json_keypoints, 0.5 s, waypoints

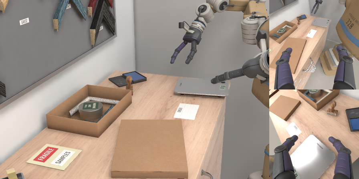R 258 -446 131, 64 27 -72, 12 -96 -25, 91, tips 0 -56 148, 0 51 149. L 366 91 253, -14 -81 -57, -98 21 -5, 126, tips 0 75 146, 0 -74 147. Camera 947 812 605, -33 -86 -39, -93 37 -3
{"right": {"points": [181.5, -478.0, 217.5, 251.6, -392.3, 145.1, 264.9, -499.1, 117.1], "thumb": [0.0, -56.5, 147.9], "index": [0.0, 51.4, 148.7]}, "left": {"points": [383.2, 188.4, 320.4, 294.6, 106.0, 249.1, 437.3, 75.9, 256.1], "thumb": [0.0, 74.6, 146.0], "index": [0.0, -74.1, 146.5]}}

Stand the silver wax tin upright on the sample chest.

{"right": {"points": [365.0, -406.3, 203.2, 445.4, -339.8, 118.7, 437.1, -459.1, 103.0], "thumb": [0.0, -58.9, 145.7], "index": [0.0, 58.2, 146.6]}, "left": {"points": [383.5, 188.8, 320.1, 294.8, 106.3, 248.9, 437.6, 76.2, 255.9]}}
